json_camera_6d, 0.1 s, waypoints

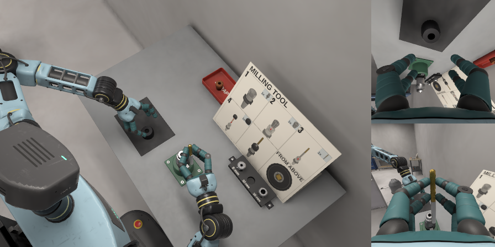R 16 85 958, -29 -85 44, 95 -28 10, 7, tips 18 -12 131, 19 11 131, -19 11 131, -19 -11 131. L -147 1 1208, 51 49 70, 45 -85 27, 66, tips 18 41 131, 19 -41 131, -19 -41 131, -19 41 131. Base. Camera 1189, -4 -45 -89
{"right": {"position": [0.016, 0.085, 0.958], "rotation": [-0.035, -0.446, -0.895, 0.955, -0.279, 0.101], "gripper": 0.007, "thumb": [0.018, -0.012, 0.131], "index": [0.019, 0.011, 0.131], "middle": [-0.019, 0.011, 0.131], "ring": [-0.019, -0.011, 0.131]}, "left": {"position": [-0.147, 0.001, 1.208], "rotation": [-0.733, -0.174, 0.657, 0.448, -0.851, 0.274], "gripper": 0.066, "thumb": [0.018, 0.041, 0.131], "index": [0.019, -0.041, 0.131], "middle": [-0.019, -0.041, 0.131], "ring": [-0.019, 0.041, 0.131]}, "base": [0.000, 0.000, 0.000]}

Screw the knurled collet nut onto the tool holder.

{"right": {"position": [-0.015, 0.052, 1.005], "rotation": [-0.036, -0.448, -0.893, 0.955, -0.279, 0.101], "gripper": 0.000, "thumb": [0.019, -0.005, 0.128], "index": [0.019, -0.001, 0.125], "middle": [-0.020, -0.001, 0.126], "ring": [-0.019, 0.001, 0.125]}, "left": {"position": [-0.158, 0.012, 1.252], "rotation": [-0.841, 0.046, 0.539, 0.227, -0.875, 0.428], "gripper": 0.065, "thumb": [0.018, 0.041, 0.131], "index": [0.019, -0.041, 0.131], "middle": [-0.019, -0.042, 0.131], "ring": [-0.019, 0.041, 0.131]}, "base": [0.000, 0.000, 0.001]}
